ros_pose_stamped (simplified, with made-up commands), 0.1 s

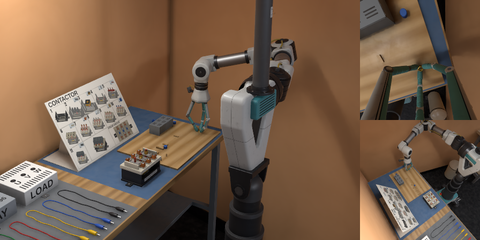R 468 -401 842, 0 0 -100, -72 -70 0, 10, tips 0 -11 199, 11 6 199, -9 5 199. Base. Camera -694 1411 1886, 52 -74 -42, -81 -58 2
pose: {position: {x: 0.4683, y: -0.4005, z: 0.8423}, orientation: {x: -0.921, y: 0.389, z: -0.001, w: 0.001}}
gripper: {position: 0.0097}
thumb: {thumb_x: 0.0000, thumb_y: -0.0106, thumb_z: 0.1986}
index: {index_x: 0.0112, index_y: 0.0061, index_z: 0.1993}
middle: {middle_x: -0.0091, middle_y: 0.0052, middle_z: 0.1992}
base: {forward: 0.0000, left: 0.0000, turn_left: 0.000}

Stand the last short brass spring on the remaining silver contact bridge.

pose: {position: {x: 0.4678, y: -0.3892, z: 0.8578}, orientation: {x: -0.921, y: 0.389, z: -0.002, w: 0.001}}
gripper: {position: 0.0000}
thumb: {thumb_x: 0.0000, thumb_y: -0.0042, thumb_z: 0.1962}
index: {index_x: 0.0013, index_y: 0.0004, index_z: 0.1955}
middle: {middle_x: -0.0011, middle_y: 0.0011, middle_z: 0.1962}
base: {forward: 0.0000, left: 0.0001, turn_left: 0.000}
